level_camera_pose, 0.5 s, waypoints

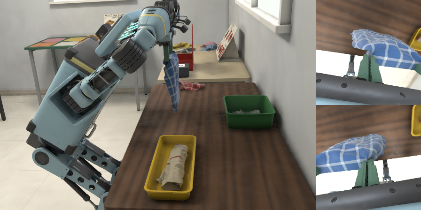R 20 327 1433, 1 99 14, -11 14 -98, 3. L 41 325 1577, -2 99 -13, -12 -13 -98, 2. Base. Camera 645, -2 35 93, 100 6 0
R505582608501599514489514402003 L510581644498599487488487402002 B500500500

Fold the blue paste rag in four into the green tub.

R503592609501599513489513401003 L508592645499599488488488401003
